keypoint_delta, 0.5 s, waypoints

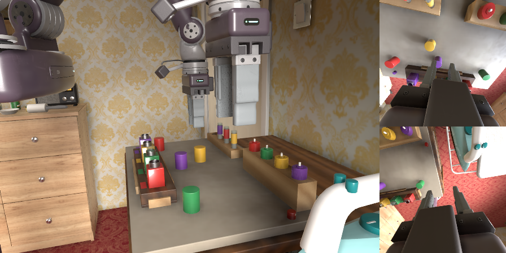R 58 63 360, 0 100 0, 25 0 -97, 50. L 12 143 696, 0 100 -1, 24 -1 -97, 32. Base. Camera 291, -1 22 98, 100 4 0

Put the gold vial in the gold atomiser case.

R500500500500500500500500500 L607509581501500502501500502 B500500500
